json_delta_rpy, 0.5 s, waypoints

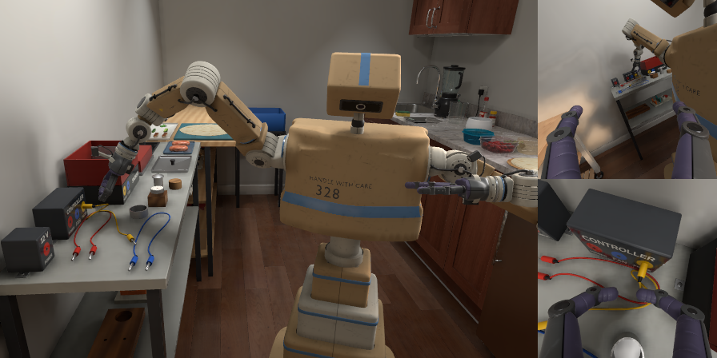R 251 -721 76, 32 -42 -85, -80 -60 -1, 22, tips 0 -20 130, 0 19 130. L 258 151 215, 7 -99 -7, -96 -5 -27, 126, tips 0 75 146, 0 -74 147. Base. Camera 1151 4 525, -92 -22 -34, -24 97 3

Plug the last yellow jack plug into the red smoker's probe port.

{"right": {"position": {"x": 21.1, "y": 42.0, "z": 3.8}, "rotation": {"roll": 0.2, "pitch": -2.2, "yaw": 33.5}, "thumb": {"thumb_x": 0.0, "thumb_y": 0.2, "thumb_z": 0.1}, "index": {"index_x": 0.0, "index_y": 0.2, "index_z": -0.4}}, "left": {"position": {"x": -0.1, "y": 0.0, "z": 0.1}}}
